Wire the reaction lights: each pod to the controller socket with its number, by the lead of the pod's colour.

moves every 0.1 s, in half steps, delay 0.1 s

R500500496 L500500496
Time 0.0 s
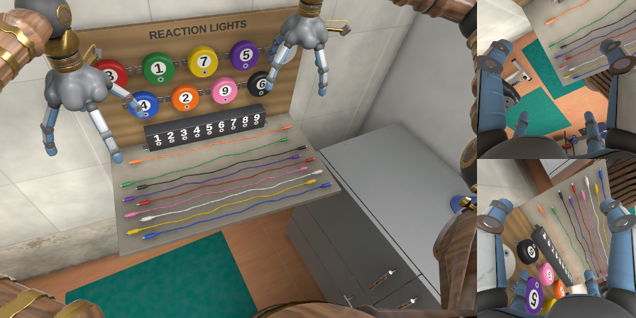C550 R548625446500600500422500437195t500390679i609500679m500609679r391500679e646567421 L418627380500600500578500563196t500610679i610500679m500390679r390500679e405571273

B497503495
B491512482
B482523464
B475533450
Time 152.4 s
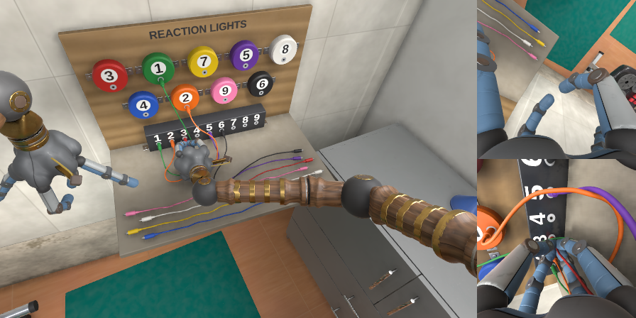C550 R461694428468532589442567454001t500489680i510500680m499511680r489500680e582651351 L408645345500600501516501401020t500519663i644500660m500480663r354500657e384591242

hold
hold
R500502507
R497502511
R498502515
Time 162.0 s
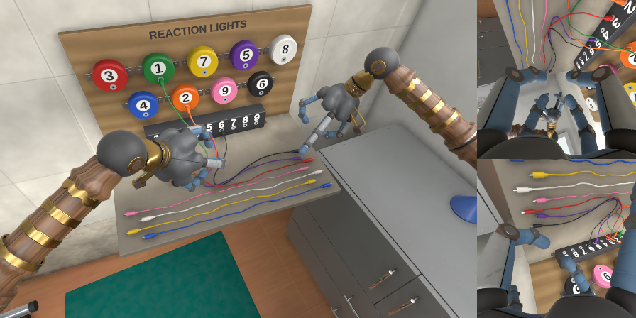C550 R565662424458590507420459543037t500471663i646500658m500528663r354500658e663630351 L483645373543570557411522540055t500538679i537500679m500464679r463500679e394625249

R497516511487530487500 L535502512523520512500
R497516511489530486500 L537502511525520511500
R494516510489532486500 L537502511525520511500
R496516509489532486500 L534502510526518512500
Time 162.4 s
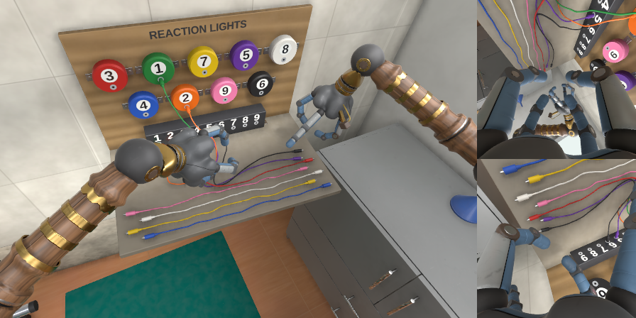C550 R566666428470595506431474567037t500471663i646500658m500528663r354500658e658627356 L493645377547563562418504558055t500538679i537500679m500464679r463500679e396627252

R496516509489532486500 L537502511526518512500
R496514509491532485500 L537502511526518512500
R494514510494530485500 L537502511524516513500
R497516511494530485500e480486514 L537502511524516513500
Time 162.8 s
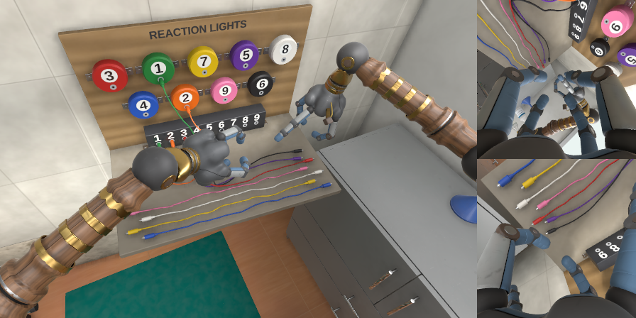C550 R565670430482598503448488584037t500471663i646500658m500528663r354500658e651624360 L502645380550555566428484568055t500538679i537500679m500464679r463500679e397629255

R497516511494532485500 L537502511526516512500
R496516509495532484500 L537502511526514512500
R495520508498530485500 L537502511527514514500
R497526507497524488500 L537502511527514514500
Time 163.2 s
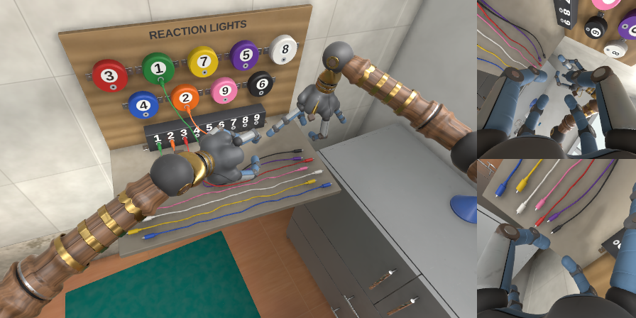C550 R565673433493600501469497595037t500471663i646500658m500528663r354500658e644622364 L511645383553548570439464571055t500538679i537500679m500464679r463500679e400631258

R498534504499516491500 L537502511527512514500
R500544500500508496500 L535502512527512514500
R498550497e507520489 L534502510524512513500
R498550497 L527502507521508511500
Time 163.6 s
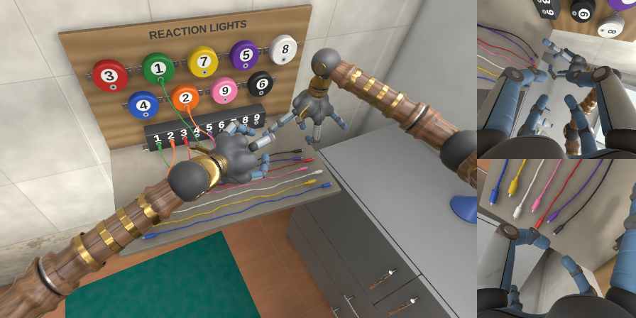C550 R566681435500600499482501598037t500471663i646500658m500528663r354500658e639624365 L519644387555539573451444567055t500538679i537500679m500463679r463500679e403634263

R499548498 L516500504514504508500
R498538497 L507500500507502503500
R498526497
R499512498
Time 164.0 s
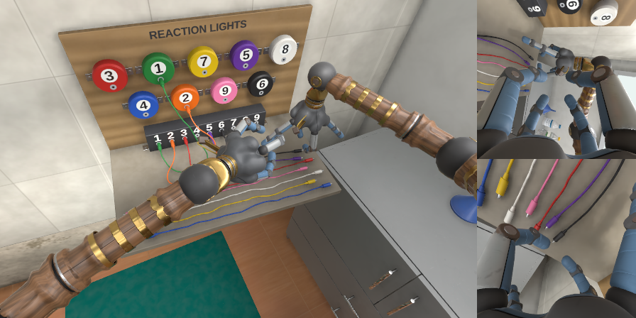C550 R565691435500600499482501598037t500471663i646500658m500528663r354500658e639628364 L524644388556535575458434562055t500538679i537500679m500463679r463500679e405636265

hold
R498500497
hold
Rt500503500m500498500
R499504498t500505500m500495500
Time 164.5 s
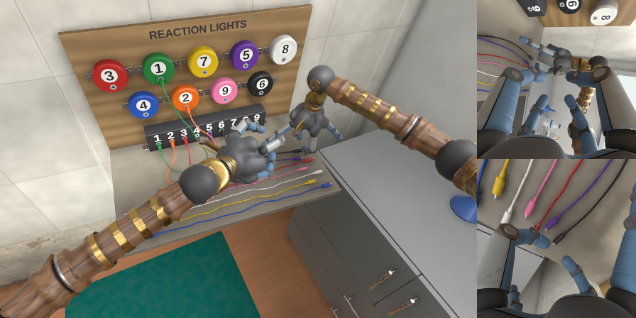C550 R565693435500600500482500598037t500471663i646500658m500528663r354500658e639629363 L524644388556535575458434562055t500538679i537500679m500463679r463500679e405636265

R500510500
R500520500t500505500m500495500
R501530502503498501500t500505500m500495500
R501534502t500501499i499500501m500497499r501500501
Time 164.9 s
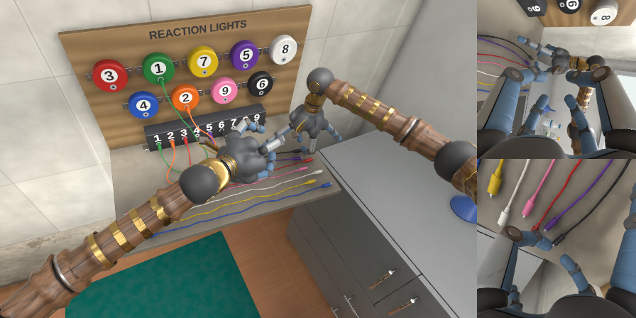C550 R566695435500600500482500598027t500477663i646500658m500523663r354500658e638629363 L524644388556535575458434562055t500538679i537500679m500463679r463500679e405636265

R500534500t500501500i501500500m500498500r500500499e506510494
R499528498t500501500i500500501m500498499r501500500
R499522498t500504498i496500504m500495497r504500504
R499512498t500501500i499500500m500499500r499500499
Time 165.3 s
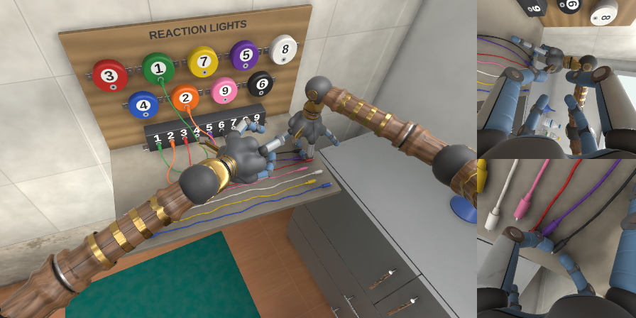C550 R566703436500600501481499598020t500480662i645500658m500520662r355500658e638632362 L524644388556535575458434562055t500538679i537500679m500463679r463500679e405636265

R498506497i501500499m500501501
Rt500498503
Rr497500497
Rt500498503r497500497
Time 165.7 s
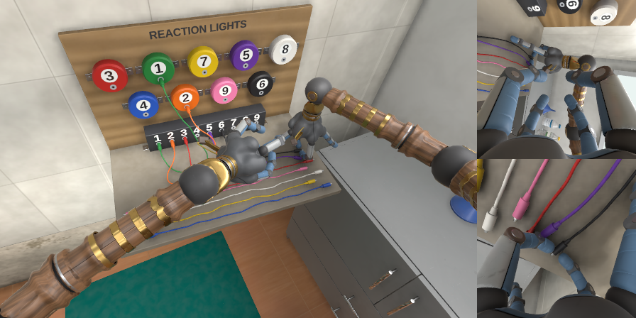C550 R566704436500600500481500598018t500481662i646500658m500519662r359500662e638632362 L524644388556535575458434562055t500538679i537500679m500463679r463500679e405636265

Rr497500497
Rt500497502r497500497
Rt500500502m500499501r494500494
Rt500504501m500496501
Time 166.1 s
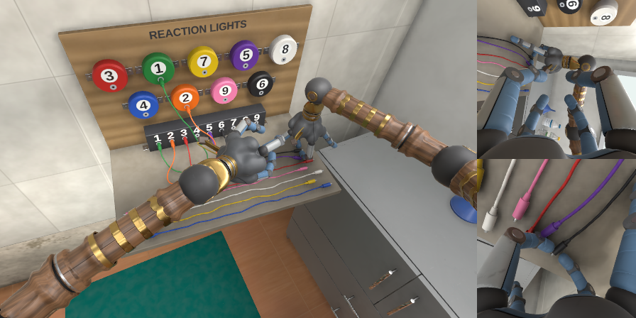C550 R566704436500600501481499598018t500481662i646500658m500519662r361500664e638632362 L524644388556535575458434562055t500538679i537500679m500463679r463500679e405636265

hold
Rt500505500m500495500
Rt500505500m500495500
Rt500501499m500499499
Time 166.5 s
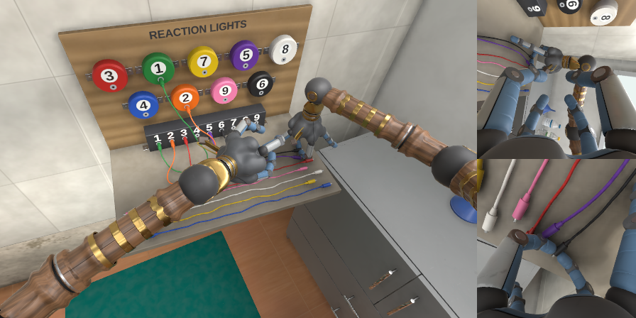C550 R566704436500600501481499598010t500486663i646500658m499516663r360500663e638632362 L524644388556535575458434562055t500538679i537500679m500463679r463500679e405636265

Rt500503497i497500503m501495495r496500496
Rt500505495i492500506m501490492r500501500
Rt500506495m500488492r504500503
R498498497i492500506m500489493r506500504
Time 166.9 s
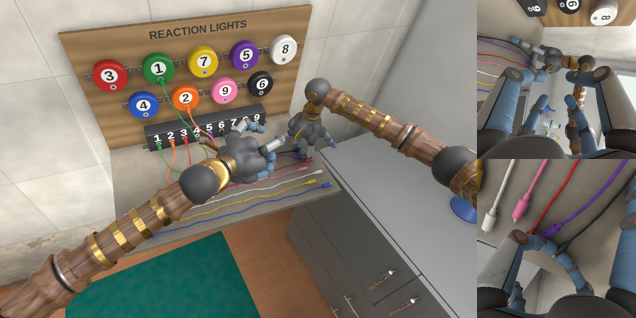C550 R566704436500600501481499598007t500487662i640500662m500514662r362500664e638633362 L524644388556535575458434562055t500538679i537500679m500463679r463500679e405636265

R498494497t500506496i492500506r505500504
R498480497i492500506r502500502
R501464497i492500505
R498446497500498500500i492500505r501500500
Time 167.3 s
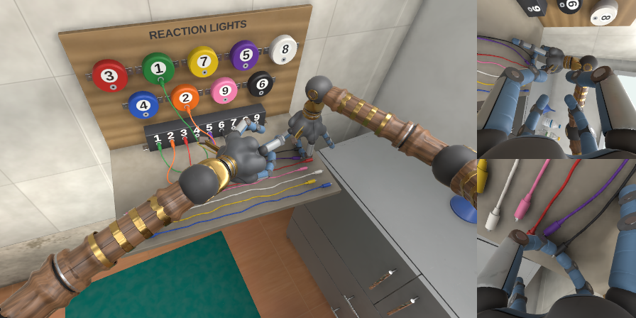C550 R566702436500600501481499598007t500487662i634500667m500514662r370500671e638632362 L524644388556535575458434562055t500538679i537500679m500463679r463500679e405636265

R494434494498496501500i492500505r502500501
R486430485497488502500i492500505r504500502e512468512
R478434476495478503500i491500505r506500503e512466512
R472434472495470503500
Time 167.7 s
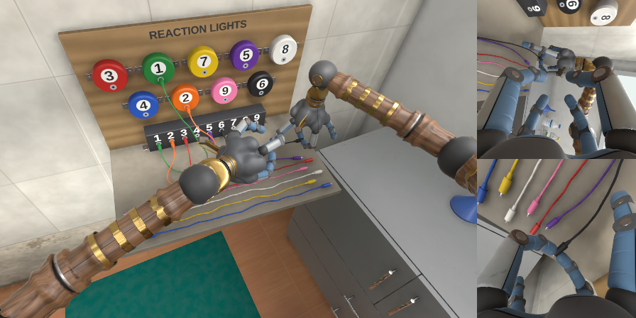C550 R564687434498600499474500597007t500487662i623500674m500514662r373500672e640627364 L524644388556535575458434562055t500538679i537500679m500463679r463500679e405636265

R469438467494466506500r506500503
R466438467492466507500i497500501r506500503
R466440467492466507500
R466438467493464509500i498500501r504500502e510458513
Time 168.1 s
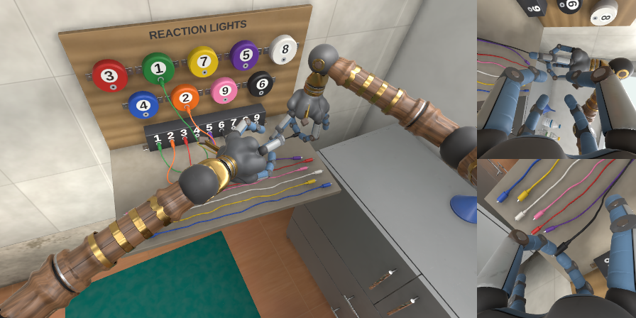C550 R558675428495600495454502589007t500487662i618500676m500514662r380500675e639621367 L524644388556535575458434562055t500538679i537500679m500463679r463500679e405636265

R467440464493464509500e517446513
R468454466493466509500e510464508
R467476468494468510500e504490502
R472500472496472509500e505508497
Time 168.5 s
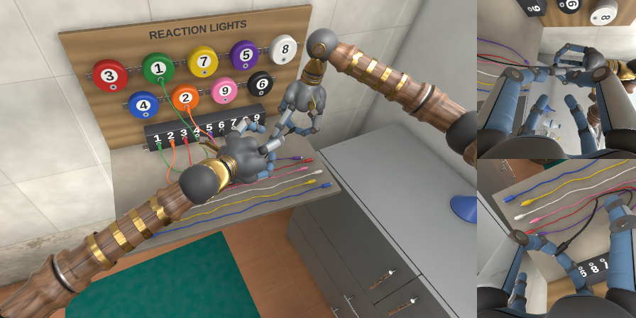C550 R550662420491599488429502570007t500487662i616500677m500514662r383500677e639612370 L524644388556535575458434562055t500538679i537500679m500463679r463500679e405636265

R479516480497480507500e505520492
R488516488498490504500
hold
L498502497
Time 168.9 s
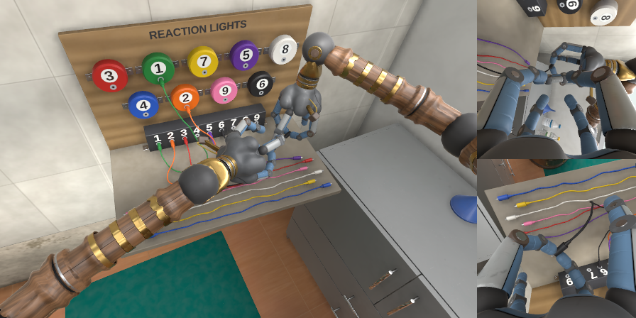C550 R546664417488598485421500561007t500487662i616500677m500514662r383500677e637613370 L524644388556535575458434562055t500538679i537500679m500463679r463500679e405636265

R498500497500500500500
hold
L506506506
L517512520t500498500i498500500m500501500r502500500
L533520541t500492500i492500500m500506500r507500500
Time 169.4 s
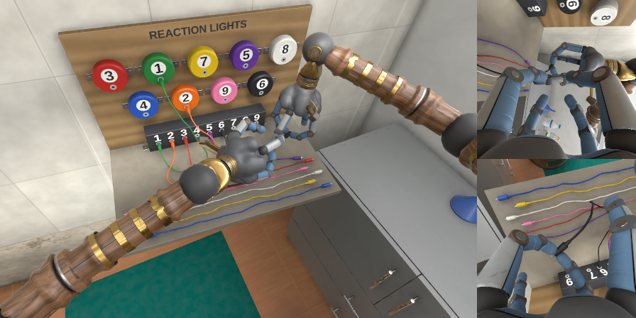C550 R546664417488598485421500561007t500487662i616500677m500514662r383500677e637613370 L525645389556535575458434562055t500538679i537500679m500463679r463500679e406636266

L545528557503500501500t500487500i488500500m500511500r512500500
L550532561t500489500i488500500m500511500r512500500
L547534556t500497499i495500498m500504499r505500498e571532569
L534534542t500498500i498500500m500501500r502500500e564532553
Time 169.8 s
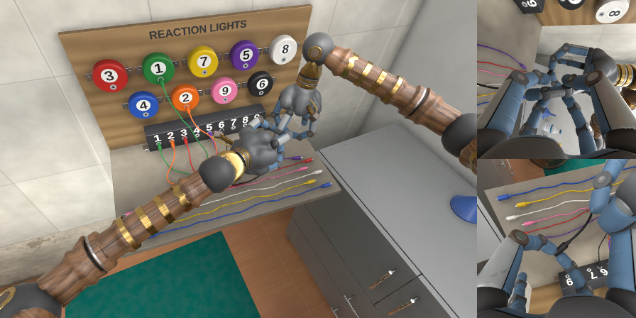C550 R546664417488598485421500561007t500487662i615500678m500514662r383500677e637613370 L534650401557534575458434562034t500526679i527500679m500472679r472500679e414639277

L523536526t500499500i499500500m500501500r501500500e550526538
L512532516t500495498i494500498m500505498r506500498e540522528
L506528510t500499500i499500500m500501500r501500500e534518522
L505520504t500499500i499500500m500501500r501500500e527512521
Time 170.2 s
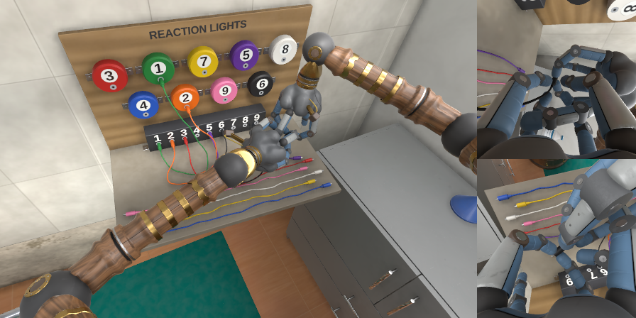C550 R546664417488598485421500561007t500487662i615500678m500514662r383500677e637613370 L540657408556534575458433562031t500524679i525500679m500474679r475500679e422644283

L501512502t500497499i496500498m500503498r504500498e521506520
Lt500500501i500500501m500501501r500500501e518504519
Lt500501501i501500501r499500501
L498502497t500502501
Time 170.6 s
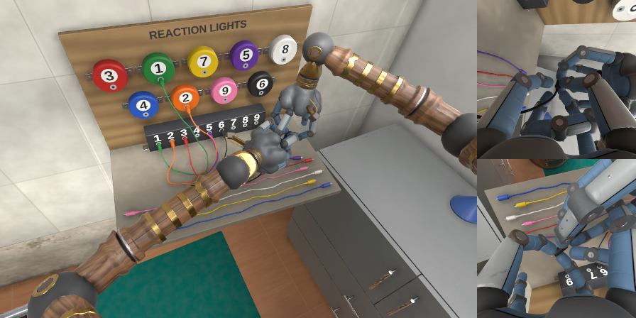C550 R546664417488598485421500561007t500487662i615500678m500514662r383500677e637614370 L541660409556534575458433562025t500521678i521500677m500477677r479500677e424646283

Lt500498500i499500500m500501500r501500500
Lt500494500i495500500m500505500r505500500
Lm500505500
Lt500494500i495500500m500505500r505500500
Lt500494500i495500500m500506500r505500500
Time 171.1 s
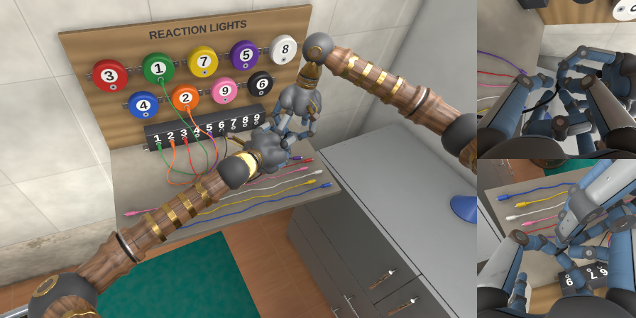C550 R546664417488598485421500561007t500487662i615500678m500514662r383500677e637614370 L541661409556534575458433562019t500518679i519500679m500480679r480500679e424646283

Lt500494500i495500500m500506500r505500500
Li494500500m500506500r505500500
Lt500500499i494500499m500506499r506500499
Li494500499m500506499r506500499
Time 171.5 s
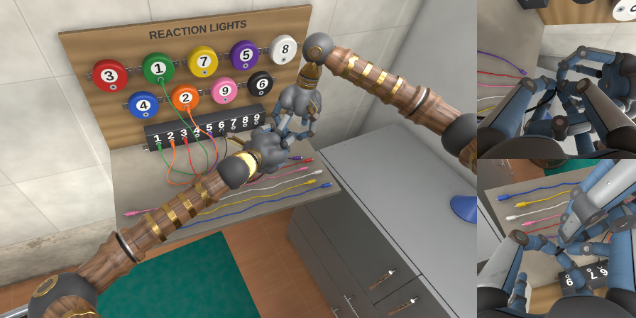C550 R546664417488598485421500561007t500487662i615500678m500514662r383500677e637614370 L541661409556534575458433562007t500512680i514500679m500486679r486500679e424646283

Li493500499m500501499r501500499
Lt500498499i497500498m500503498r503499498
Lt500494498i493500496m500507496r508499496
Lt500493497i491500494m500510495r511499495
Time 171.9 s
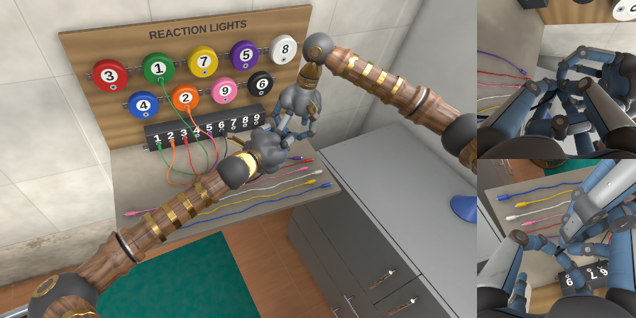C550 R546664417488598485421500561007t500487662i615500678m499514662r383500677e637614370 L541661409556534575458433562006t500514679i511500680m500488679r487501679e424646283

L499500498
L500500500t500494497
hold
Lt500493496i490500494m500510494r511499494
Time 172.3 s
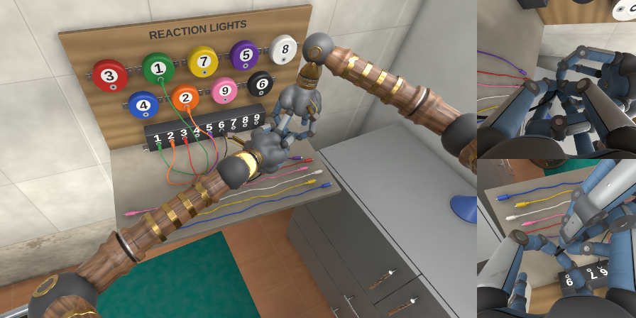C550 R546664417488598485421500561007t500487662i615500678m499514662r383500677e637614370 L541660409556534575458433562003t500512679i510500679m500489679r488501679e424646283

L499502498i489500493m500511494r512500493
Lt500492495i488500492m500513493r513500492
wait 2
Rt500504497m501494496r501500500 Li488499493
Rt500501499m500499499r501500500
Rt500499500m500501500r499500500
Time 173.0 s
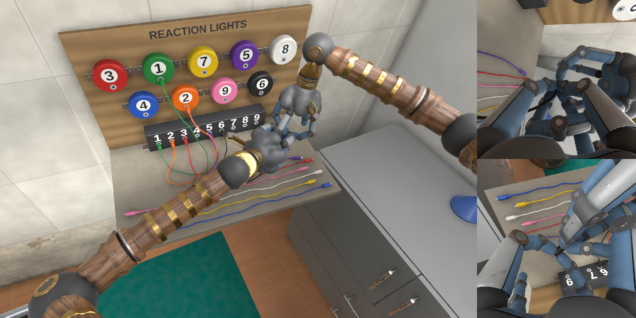C550 R546664417488598485421500561007t500487662i615500678m499514662r384500677e637614370 L541660410556534575458433562002t500511678i510501678m500490679r488501679e424646283

Rt500498500m500501500r499500500
Rt500498499m500502499 Lt500494497i491499495m500508495r509499495
Rt500497500
Rt500496500i504500498m500503500r497500498
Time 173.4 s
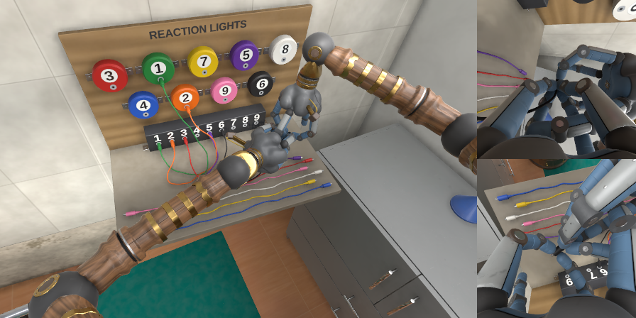C550 R546664417488598485421500561011t500485662i615500678m499516662r383500677e637614370 L541661410556534575458433562002t500511678i510500678m500490679r488500679e424646283

Ri517500491m501503501r485500491
R500500500i519500489r483500490
R506496506t500499501i516500490r484500490
R513486513i513500490r486500490
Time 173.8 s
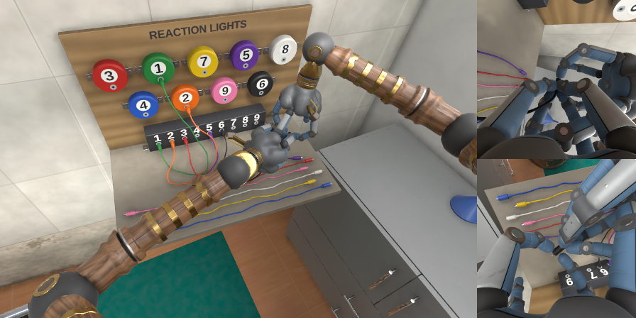C550 R547664417488598485421500561018t500481662i631500669m500519662r369500669e637614370 L541661410556534575458433562003t500511678i510500678m500489679r488500679e424646283

R521468527i512500491r488500491
R530450538i509500493m500501501r491500493e522454506
R536436541502500499500i505500496e528428509
R545434533502502499500e537432504 L497502499500496500500
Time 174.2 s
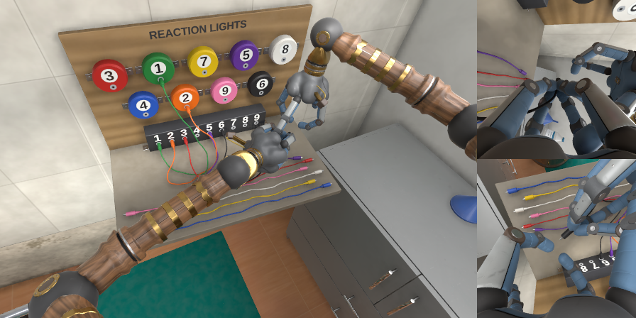C550 R552655424488598485421500561019t500480663i645500658m500519663r355500658e638608371 L541661410556534575458433562003t500511678i510500678m500489679r488500679e424646283

R558446512502506496500e555450491 L499502505498492501500
R574466488504510495500e580460478 L501504513498484501500
R588484471503514493500e597478463 L502504522498474504500
R598496461503518493500e601500454 L504508526498468504500i490500495m500510495r511500495
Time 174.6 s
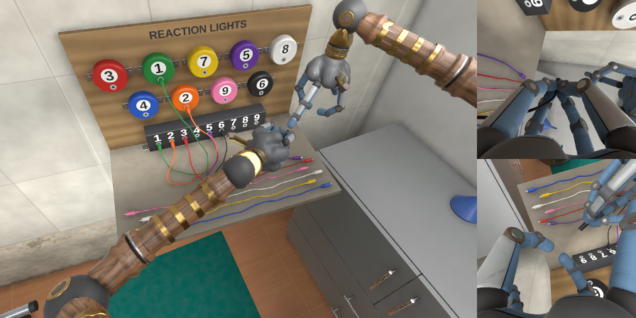C550 R567645426490599488424500565019t500480663i646500658m500520663r354500658e648594370 L541661413549536579453434559003t500511678i510500678m500489679r488500679e428651283

R597500456505518492500e604498445 L501508530501464502500t500493496i489500494m500512494r512500494
R594500455505516492500e604478440 L498512532504462502500t500492496i488500493m500513493r513500493
R594500455503516493500e599476436 L498510532505462501500
R596500457503518493500e589490435 L500510531509462499500
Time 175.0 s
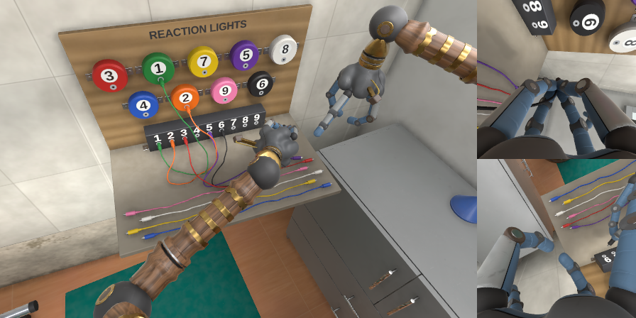C550 R589645417494600494434501575019t500480663i646500658m500520663r354500658e669590360 L541663420527536589441433545002t500511679i510500679m500490679r489500679e445663284

R596500457505518492500 L501512532512462497500
R596498457505516492500 L501512532515464498500
R594498458503516493500 L499512533518464499500
R582500463504514495500 L496510537520466498500
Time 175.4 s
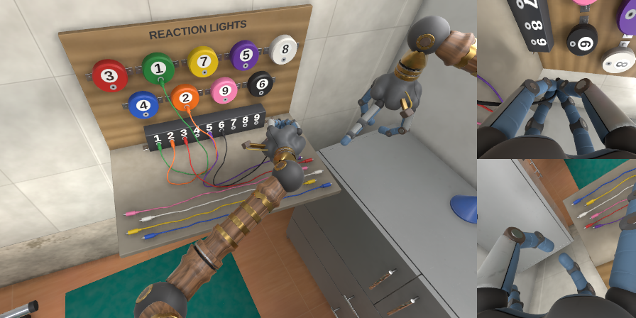C550 R610645408498600498444500583019t500480663i646500658m500520663r354500658e687589346 L540665428503528596431431522002t500511679i510500679m500490679r489500679e463670287

R560500471502510496500e550504440 L491508547521468499500
R535500481501508497500 L484506559523468503500
R514500492 L477504567524470505500
L476504565522474506500
